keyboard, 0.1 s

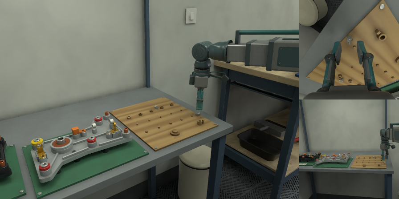R 206 411 925, 0 100 -1, -20 0 -98, 33. Base. Camera 464, -1 38 92, 100 1 0

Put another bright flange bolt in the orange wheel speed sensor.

> f3 e1
